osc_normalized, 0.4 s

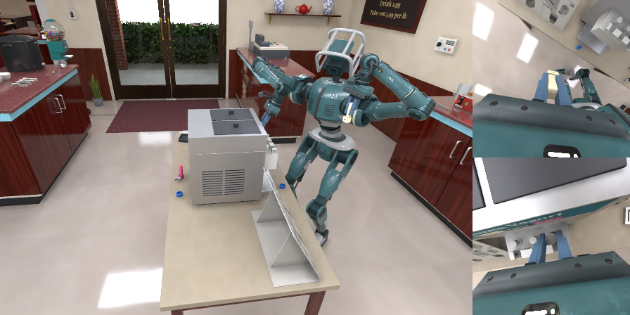R 470 -107 347, 38 -20 -90, -50 -87 -1, 21. L 359 296 525, 16 -4 -99, -22 -97 1, 13. Base. Camera 1434 844 944, -55 -66 -52, -78 62 3

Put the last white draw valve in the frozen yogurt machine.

[0.001, -0.001, -0.051, 0.000, 0.000, 0.000, 1.00, 0.000, 0.000, 0.000, 0.000, 0.000, 0.000, 1.00, 0.000, 0.000, 0.000]
